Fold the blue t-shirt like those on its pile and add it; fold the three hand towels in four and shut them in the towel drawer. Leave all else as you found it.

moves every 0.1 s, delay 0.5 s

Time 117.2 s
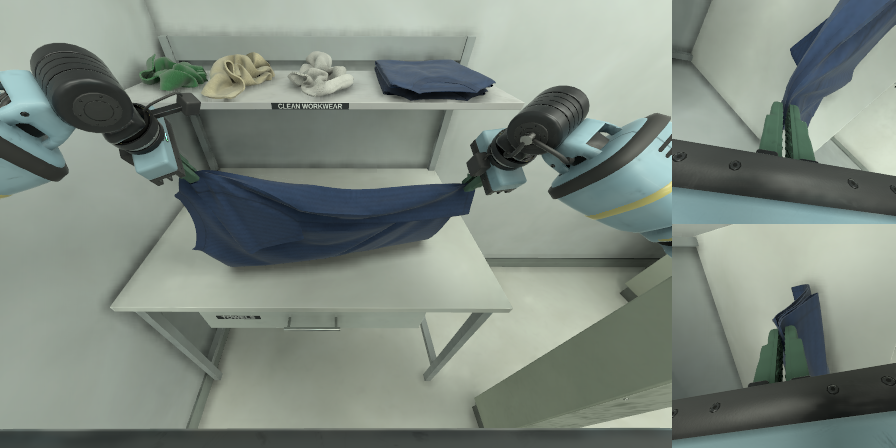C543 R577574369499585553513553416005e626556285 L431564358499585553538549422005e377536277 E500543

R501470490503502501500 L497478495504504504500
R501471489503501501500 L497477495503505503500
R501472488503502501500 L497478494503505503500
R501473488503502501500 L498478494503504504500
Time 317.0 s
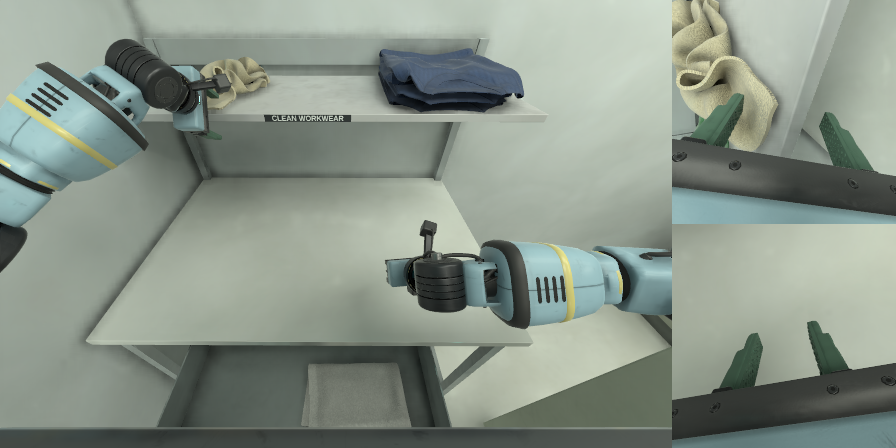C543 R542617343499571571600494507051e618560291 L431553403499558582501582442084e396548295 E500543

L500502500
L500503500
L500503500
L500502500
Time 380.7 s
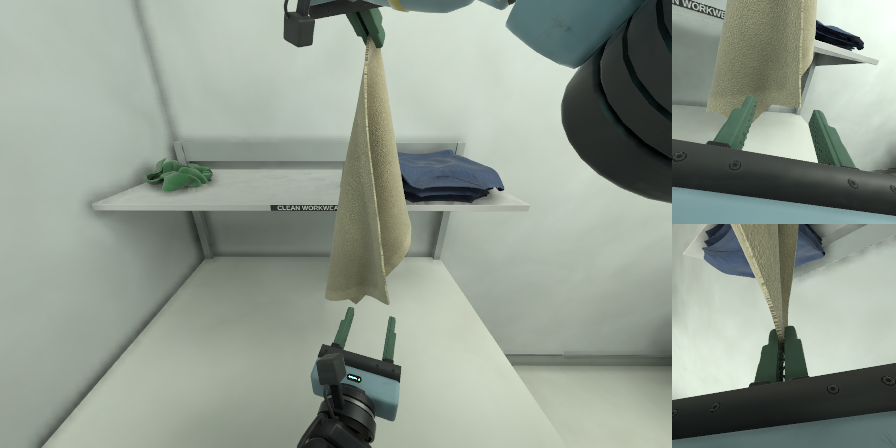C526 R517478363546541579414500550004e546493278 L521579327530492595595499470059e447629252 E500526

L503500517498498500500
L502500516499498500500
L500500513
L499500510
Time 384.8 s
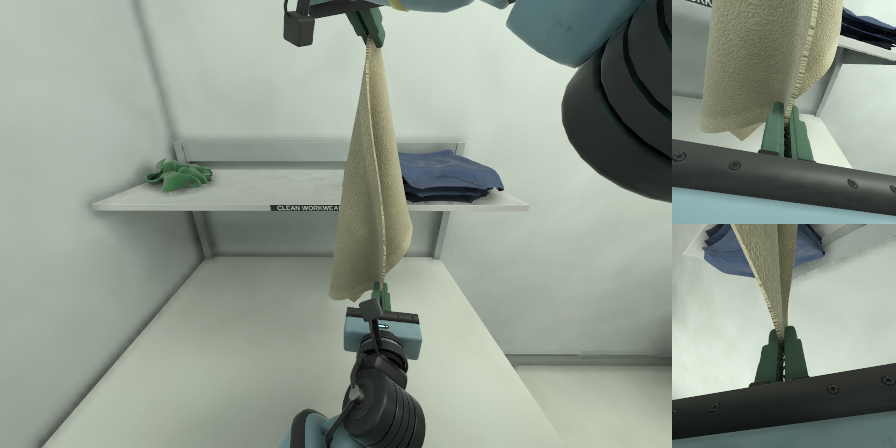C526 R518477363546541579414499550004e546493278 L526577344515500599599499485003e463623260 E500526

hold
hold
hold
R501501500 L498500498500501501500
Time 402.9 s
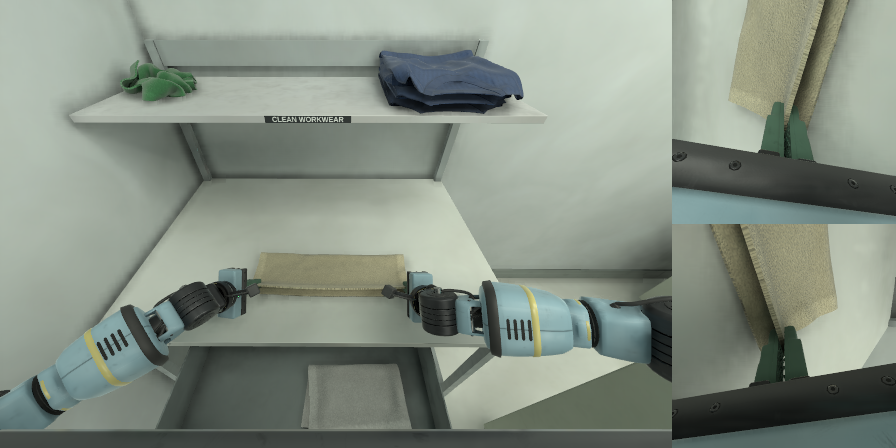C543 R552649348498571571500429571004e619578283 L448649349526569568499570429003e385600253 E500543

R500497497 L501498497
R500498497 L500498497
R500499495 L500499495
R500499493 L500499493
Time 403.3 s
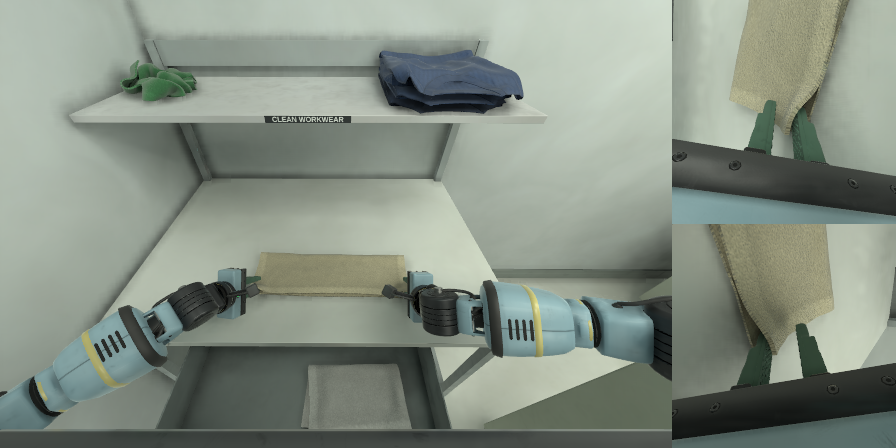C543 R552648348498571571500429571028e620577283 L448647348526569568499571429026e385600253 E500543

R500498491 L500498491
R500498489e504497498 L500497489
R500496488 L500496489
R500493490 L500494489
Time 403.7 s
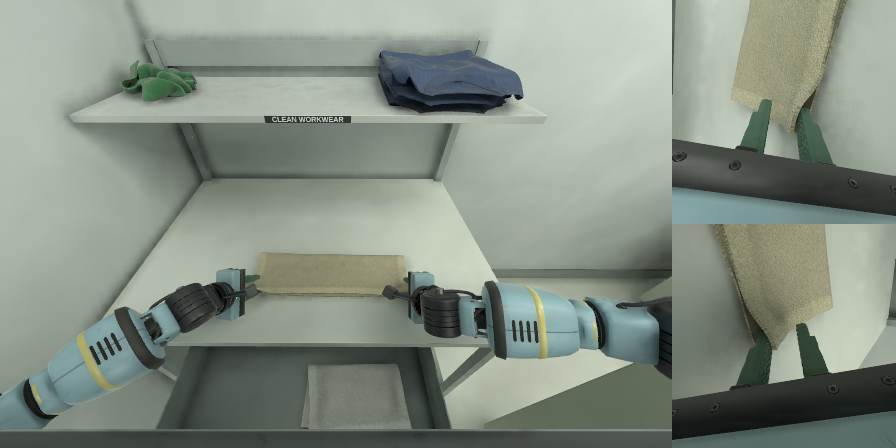C543 R552647346498571571500429571028e620577282 L448647347526568568499571429028e384599252 E500543

R500491492 L500491491
R500489494 L500489494
R499492497 L500492497
hold
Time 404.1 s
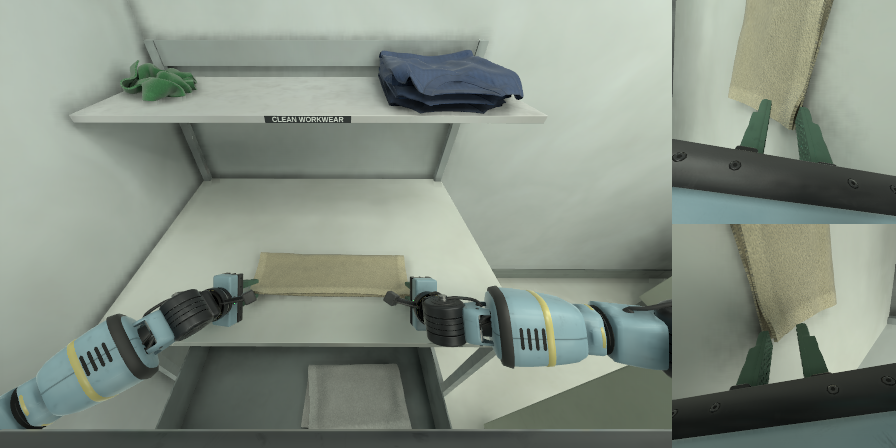C543 R552645341498571571500429571028e622576281 L449645342526568568499571429028e382598249 E500543

R500500500
hold
hold
R500499500 L501499501499499499500
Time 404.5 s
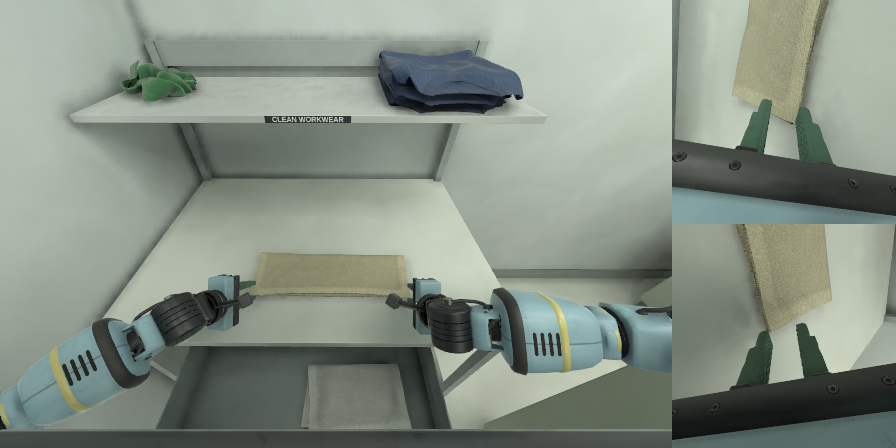C543 R552641338498571571500429571028e624575280 L449641339526568568499571429028e380597247 E500543

R500498500 L502497501499497499503
R501497500 L504495502498495498500
R501497501 L505495502497494498503
R501496501 L505493503497494498500
R501495501 L506493504497493497500
R501494501 L508492504496491497500
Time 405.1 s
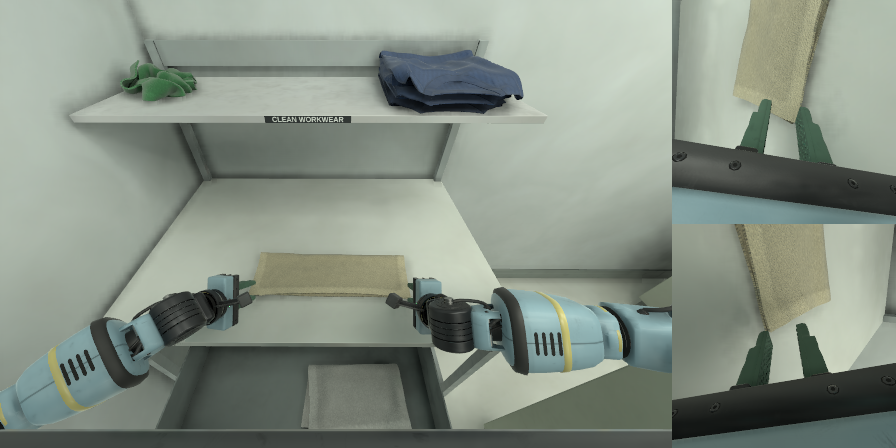C543 R552641338498571571500429571028e624575280 L449641339526569568500570429028e380597247 E500543

R501494502 L508492504495490497505
R501493502 L509492505495489496500
R500493502 L510492506495488495503
R501492502 L512492506494488495500
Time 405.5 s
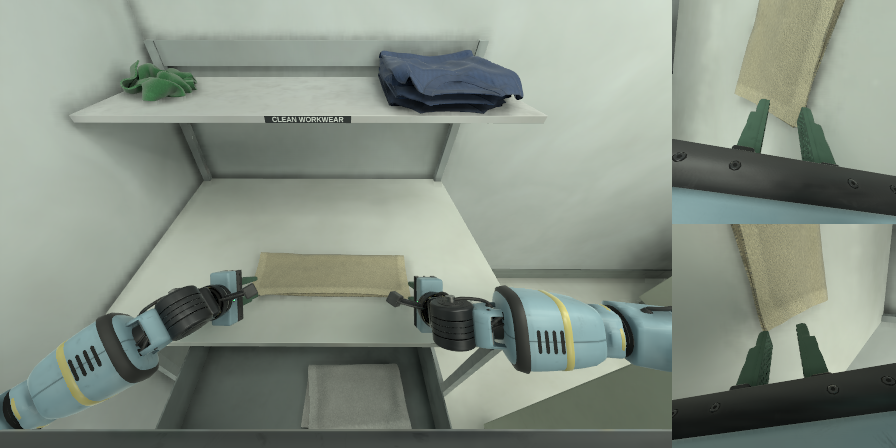C543 R552640338498571571500429571028e624574280 L450639340523570567508568427032e383599249 E500543

R501491502 L513493506494487496503
R501491503 L514493506494486495500
R502491504 L514494506493486495504
R502491504 L515495507493485495500
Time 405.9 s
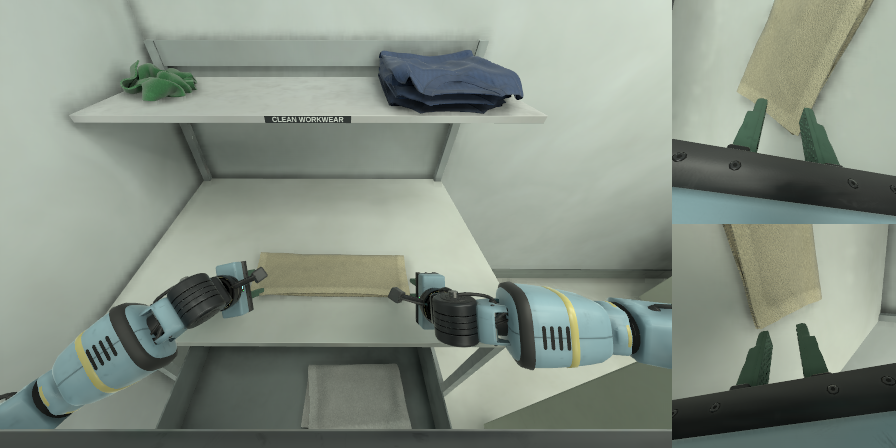C543 R553636339498571571500429571028e625572280 L455635342516574565525561425040e391604256 E500543

R502491503 L516497507493485495503
R502491504 L517498507493485494500
R502490505500500501500e502491502 L518499507493484494503
R501490505 L518501507493484495500
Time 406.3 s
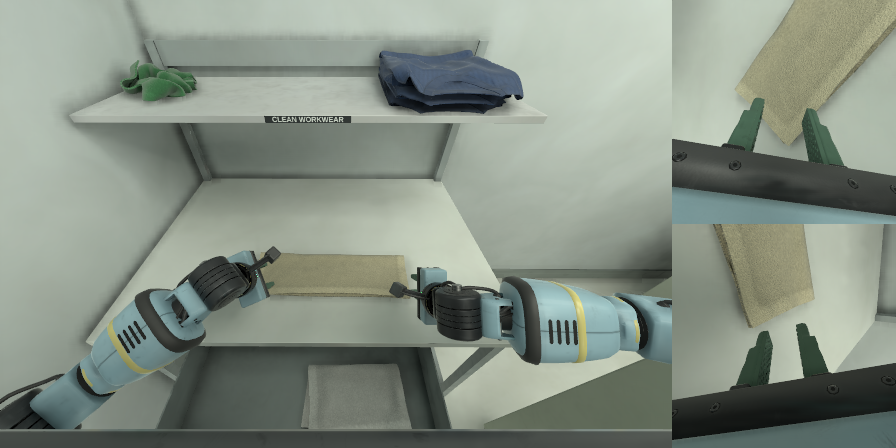C543 R553633340498571571500429571028e626570280 L460631345509579560545551427047e402608263 E500543

R501491504 L519502507493484495503
R502491505 L519503507493484494500
R502491506 L520505507493485494503
R502491506 L520506507493486495500
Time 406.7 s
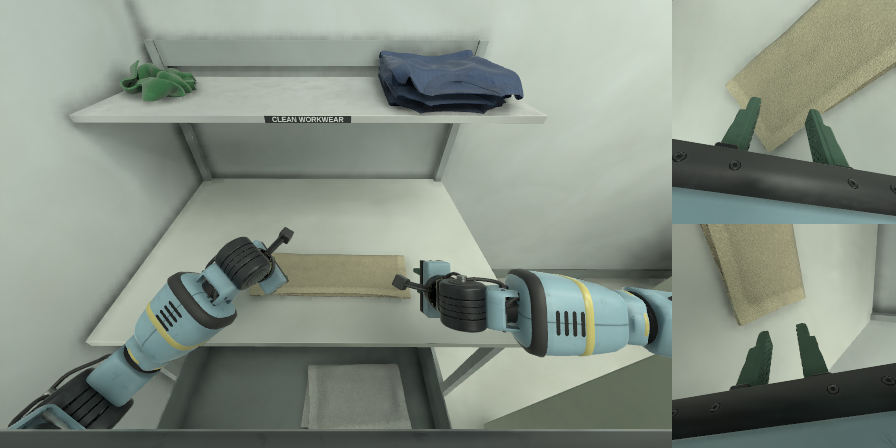C543 R554629342498571571500429571028e627569280 L467630348503584554563540433050e413610269 E500543

R502491506 L520506507494486495503
R502492507 L519507506494486495500
R501492506 L519508505494487495500
R501493506 L519508506495487495500
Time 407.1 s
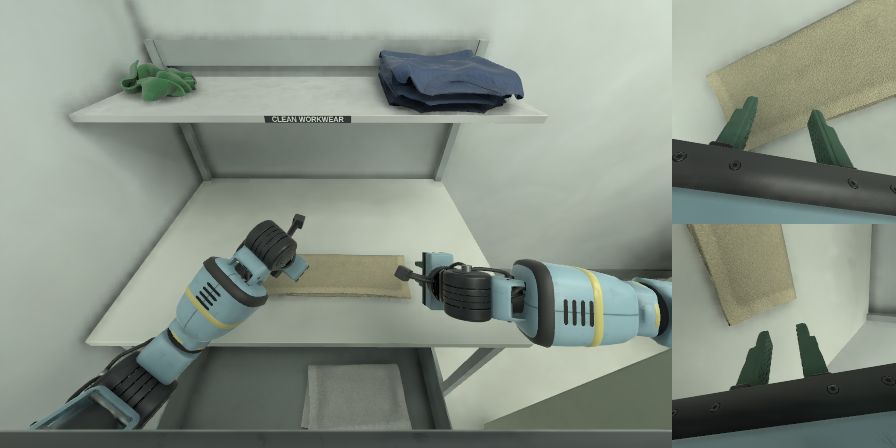C543 R555624344498571571501429571028e628565281 L476631352498590543582526450059e430610276 E500543

R502494506 L518509506495488496505
R502494506 L517509505495490496500
R501494506 L515508505495490496500
R500495505 L514508504496491497500
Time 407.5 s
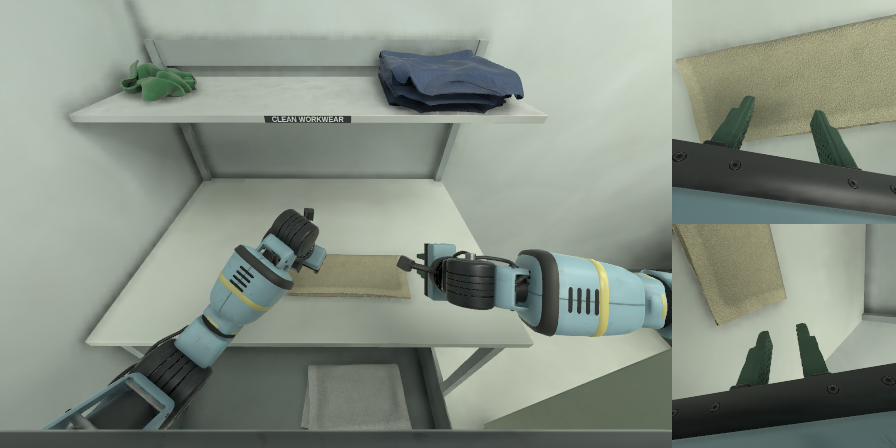C543 R556620347498571571501429571028e628563281 L485634354497594533593515467062e443608280 E500543

R500495504 L513507504497492497500
R501496504 L511507504497493497500
R501497504 L510506503497494498503
R501498503 L508505502498496498500
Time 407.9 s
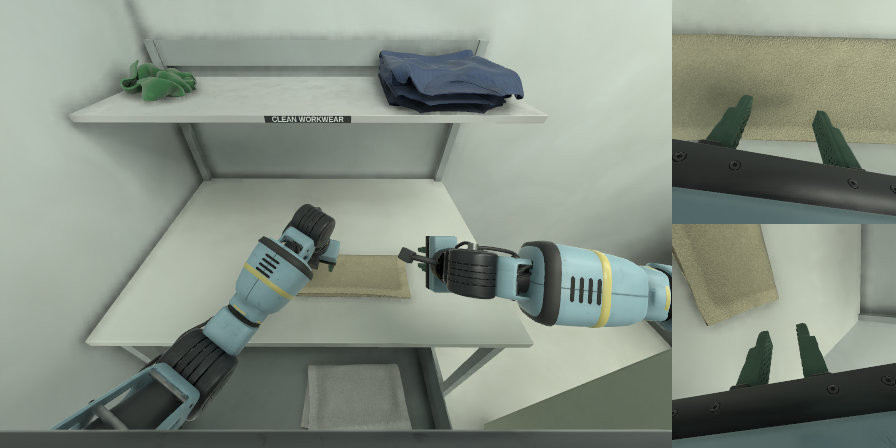C543 R556618350498571571501429571028e628561281 L493638357498597525598507483067e453604283 E500543

R501498502 L506503501499497498500
L502503500
R500499500
L500500500
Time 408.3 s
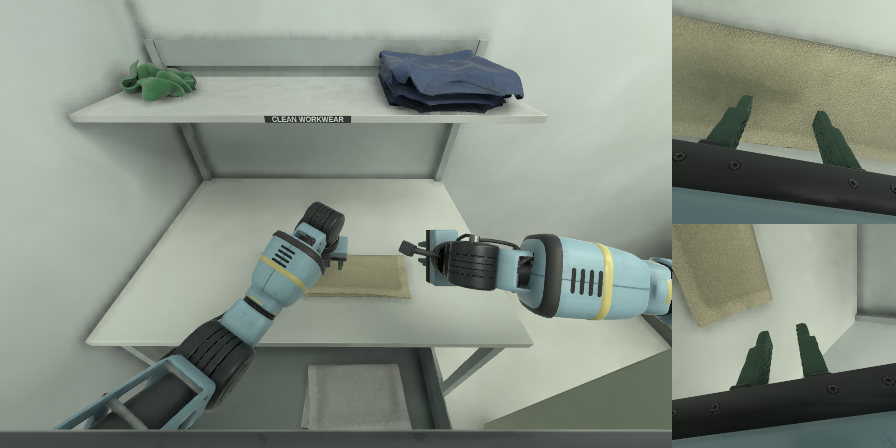C543 R556616352498571571501429571028e628561282 L497641359499598520600502494067e457602284 E500543

hold
hold
hold
Le494497504
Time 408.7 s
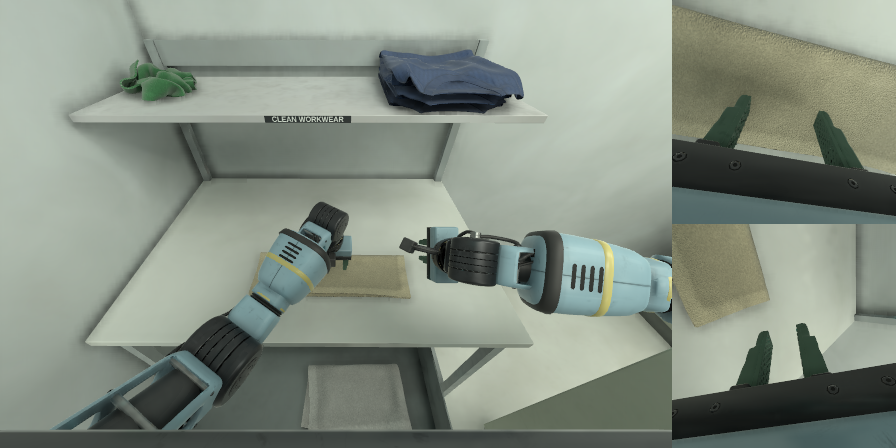C543 R557615352498571571501429571028e628560282 L500643359500598518600500499070e460600285 E500543

Le487494509
L500500501e483491512
Le483490512
Le483489512
Le484488512
Le485487512
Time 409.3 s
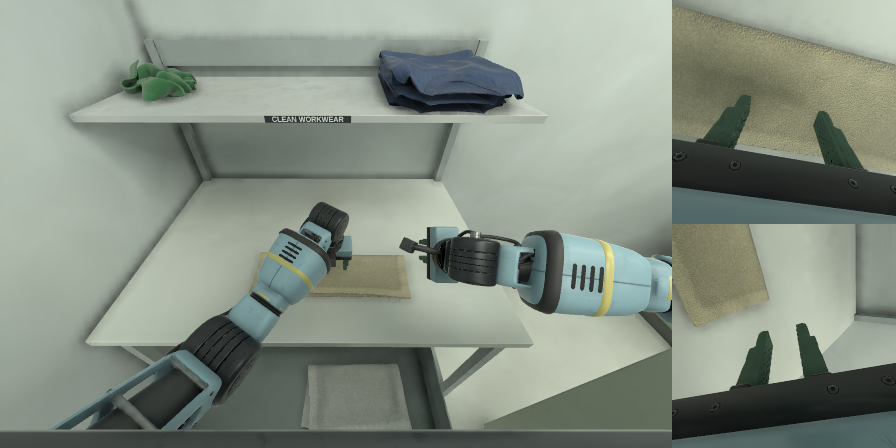C543 R557615353498571571501429571028e628560282 L500643359500598518600500499070e457599287 E500543

L500499500e486485512
Le488483512
Le490482511
Le491482511
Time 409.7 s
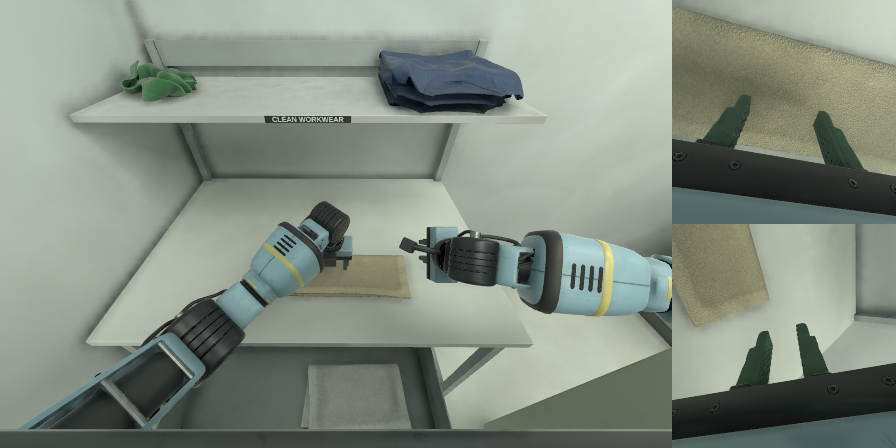C543 R557615353498571571501429571028e628560282 L500643359500598518600500499070e450594292 E500543

Le492481511
Le493480510
L501499500e495479510
Le497479509
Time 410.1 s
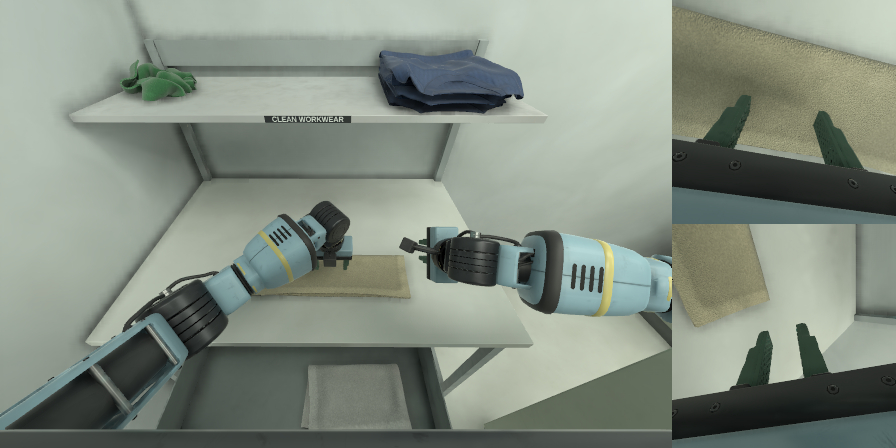C543 R557615353498571571501429571028e628560282 L500643359500598518600500499070e444587297 E500543

Le498481508
hold
L500500500
hold
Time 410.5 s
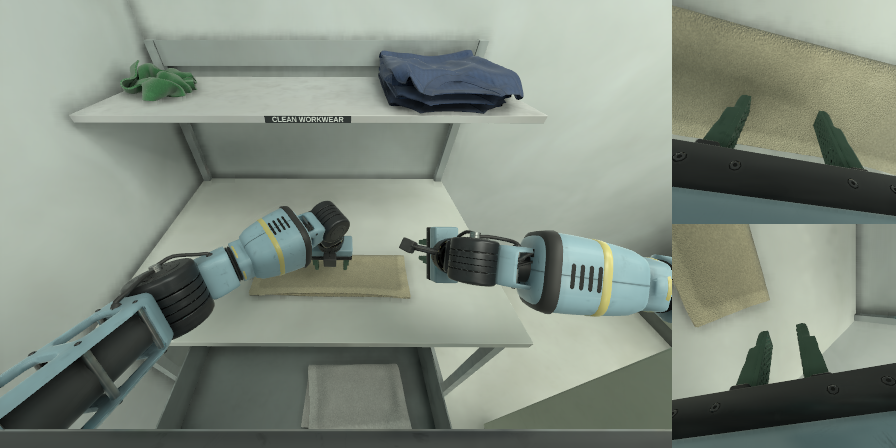C543 R557615353498571571501429571028e628560282 L500643359500598518600500499070e441581300 E500543

hold
hold
hold
L500502500
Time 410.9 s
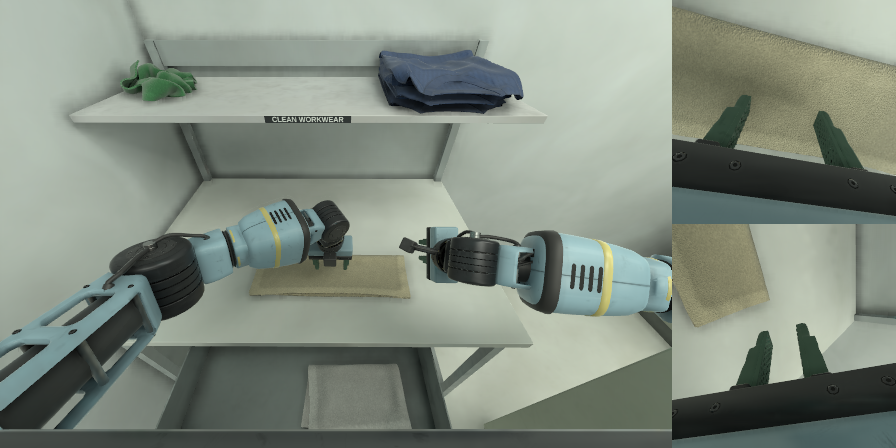C543 R557615352498571571501429571028e628560282 L500643359500598518600500499070e440573303 E500543

L500504500
L500505500
L500505500
L501505500
L501504500
L500504500
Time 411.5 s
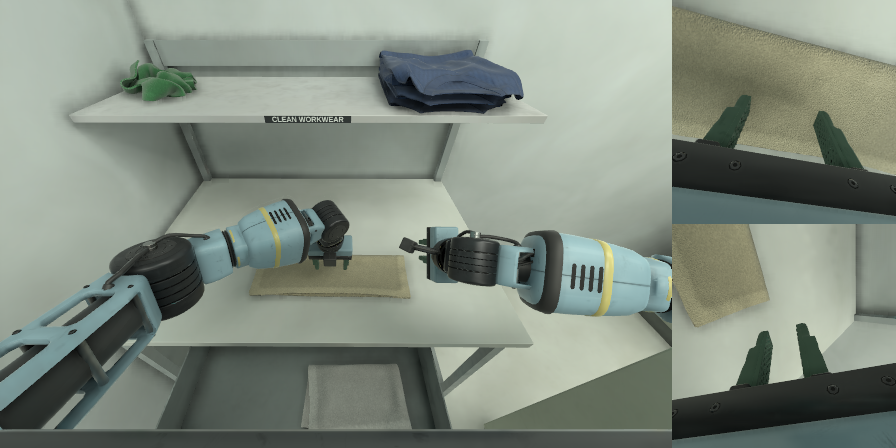C543 R557615353498571571501429571028e628560282 L500643360500598518600500499070e441574303 E500543

L499504500
L500505500
L500505500
L500505500
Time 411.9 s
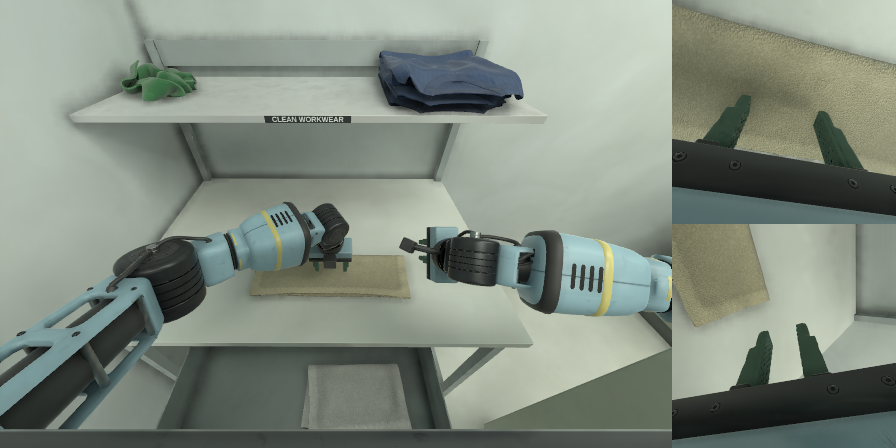C543 R557615352498571571501429571028e628560282 L500646359500598518600500499070e441575303 E500543

L500504500
L500504500
L500504500
L500505500
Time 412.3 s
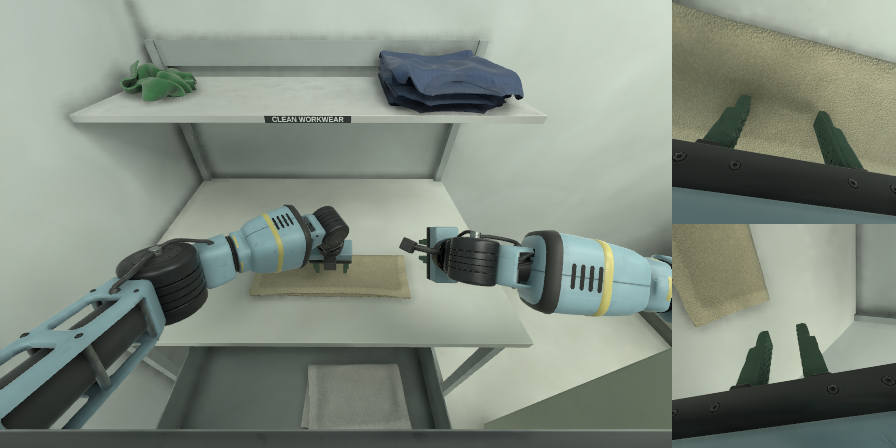C543 R557615353498571571501429571028e628560282 L500648359500598518600500499070e442576302 E500543

L500505500
L500504500
L500504500
L500505500
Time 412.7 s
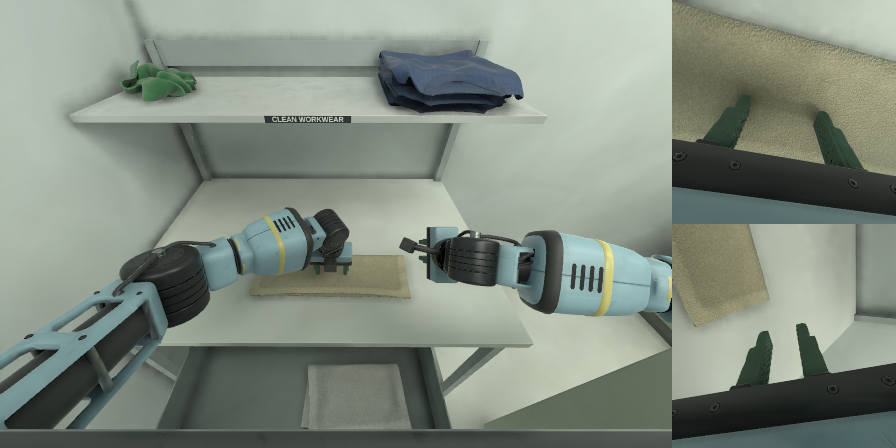C543 R557615353498571571501429571028e628560282 L500649359500598518600500499070e442577302 E500543

L500500500
hold
hold
hold
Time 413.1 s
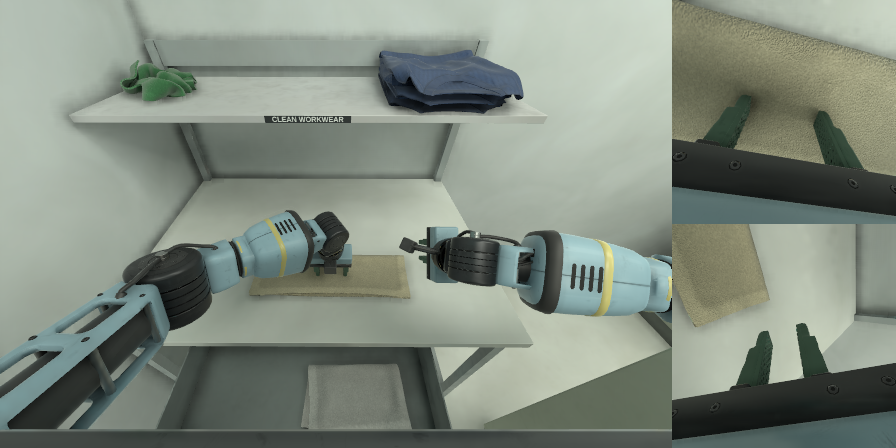C543 R557615353498571571501429571028e628560282 L500651360500598518600500499070e443578302 E500543

hold
hold
hold
L500502500
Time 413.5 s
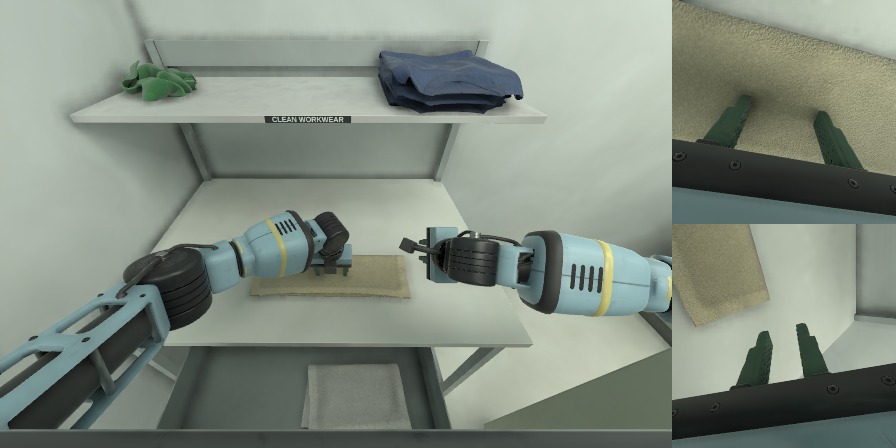C543 R557615352498571571501429571028e628560282 L500651359500598518600500499070e443577302 E500543

L500502500500500500490
L500502500500500500490
L500503501500500500490
hold
L500503500
hold
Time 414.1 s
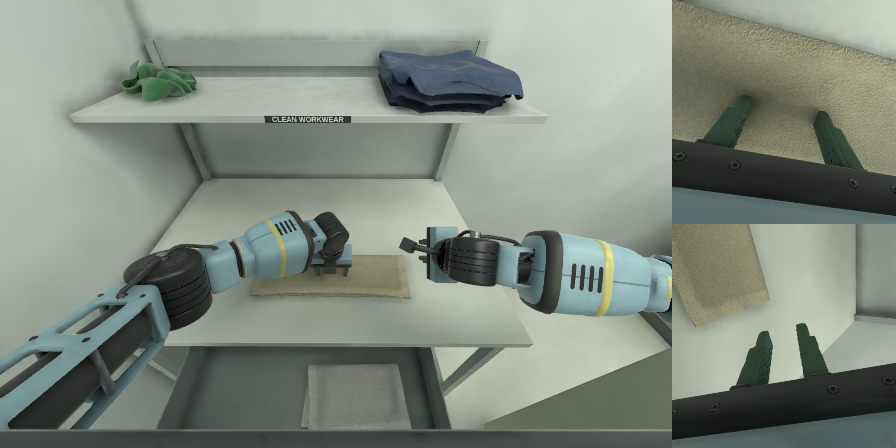C543 R557615353498571571501429571028e628560282 L500651360500598518600500499069e443578302 E500543

L500503500500500500490
L500503500500500500490
L500504500500500500490
L499503500500500500490
hold
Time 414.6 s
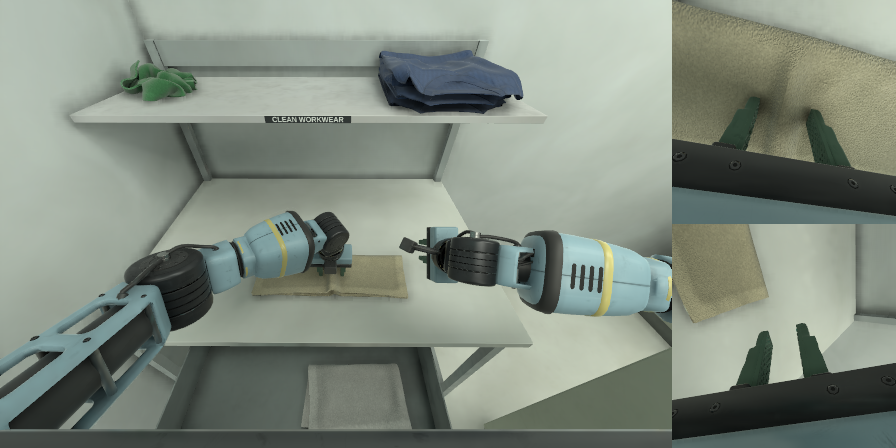C543 R557615353498571571501429571028e628560282 L500651360500598518600500499053e443578302 E500543

L499504500
L500504500499499500490
L500503500499499500490
L500503499500500500490
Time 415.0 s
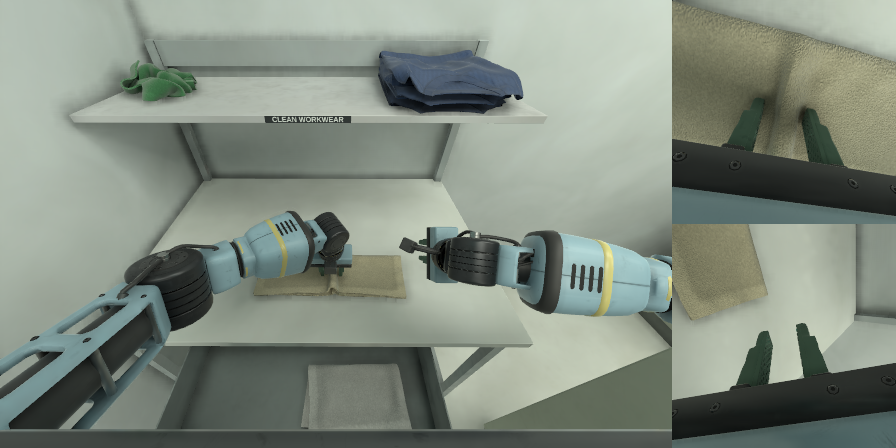C543 R557615353498571571501429571028e628560282 L500651360500598518600500499037e443578302 E500543

L499504499500500500490
hold
hold
L499503500500500500491
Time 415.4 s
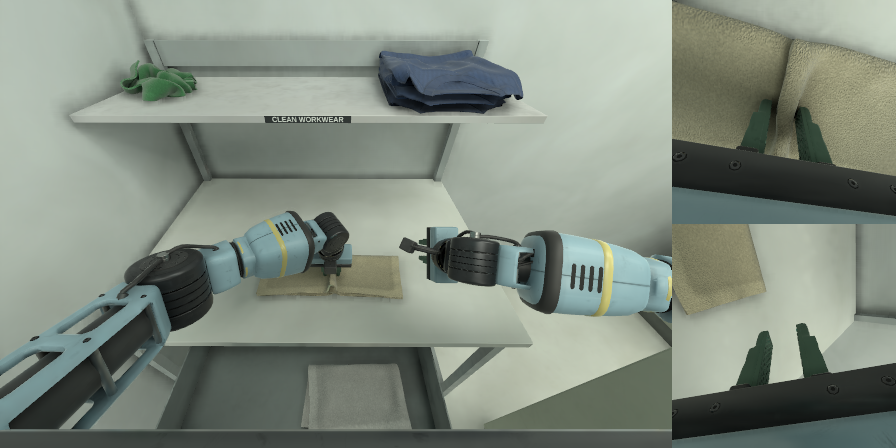C543 R557615353498571571501429571028e628560282 L500651360500598518600500500025e444578302 E500543

L499504500500500500491
L500504500500500500493
L500503500499500500493
L500504500499500500494
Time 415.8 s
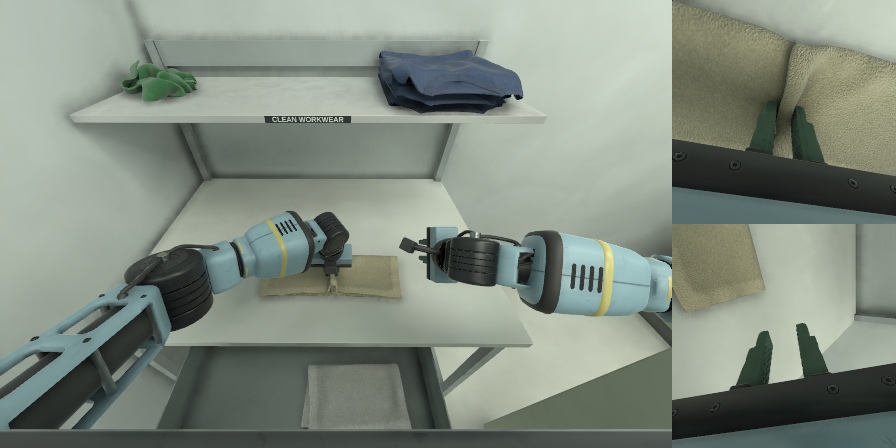C543 R557615353498571571501429571028e628560282 L500651360500598518600500499017e443578302 E500543

hold
hold
hold
hold
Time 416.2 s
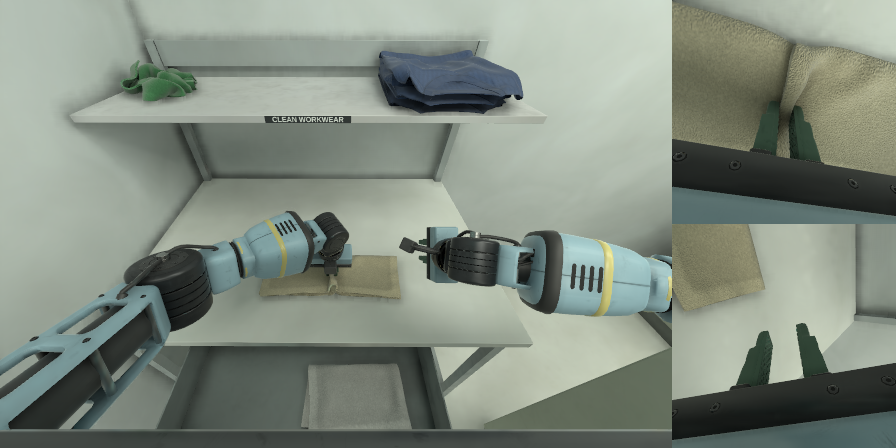C543 R557615353498571571501429571028e628560282 L500651360500598518600500499013e443578302 E500543

L500499500
L500498499
L500495499
L500491500
L500488500
L499486500
L499483500
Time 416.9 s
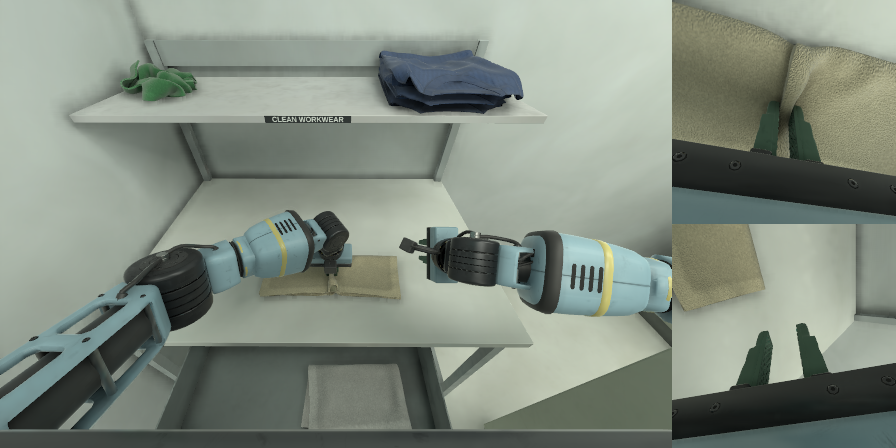C543 R557615352498571571501429571028e628560282 L500651360500598517600500499012e443578302 E500543

L500481499500500501500
L500480499
L500479499
L500478500
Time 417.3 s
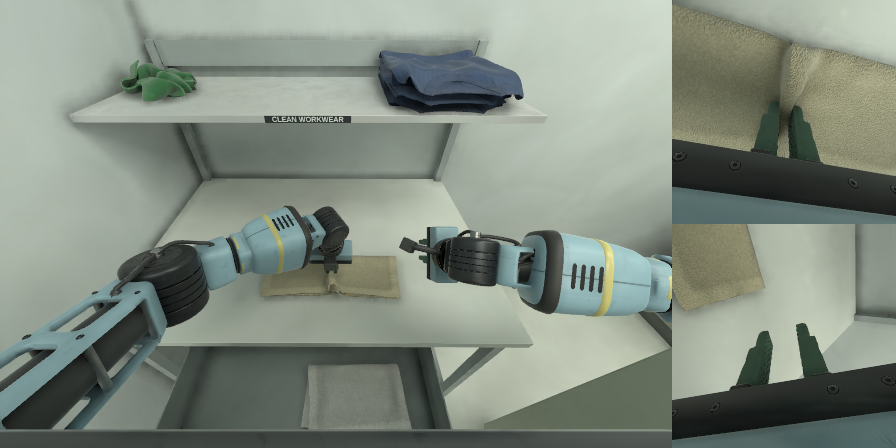C543 R557615352498571571501429571028e628560282 L500647359500598517600500499012e442576302 E500543

L500476500
L500475499e495485504
L500474499
L500474500
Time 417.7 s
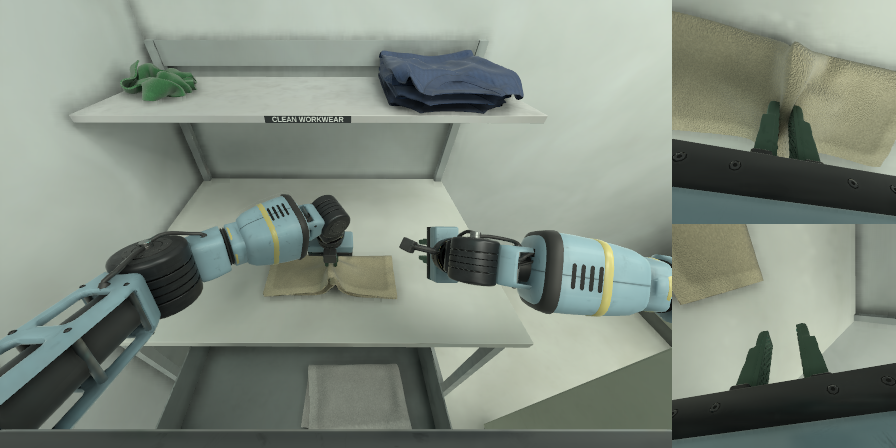C543 R557615353498571571501429571028e628560282 L500637359500598518600501499012e439572304 E500543

L500475500
L500475500
L500474500
L500475500
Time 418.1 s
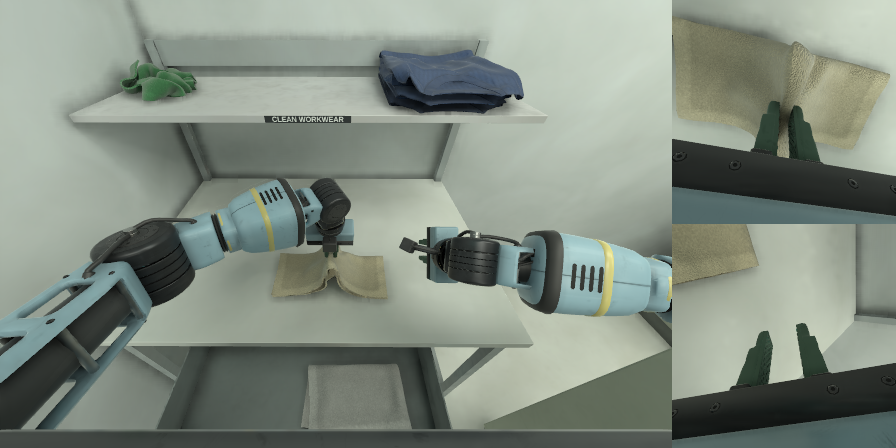C543 R557615352498571571501429571028e628560282 L500625359500598518600501499012e437566305 E500543

L500476500
L500478500
L500478500
L500479500e499486502
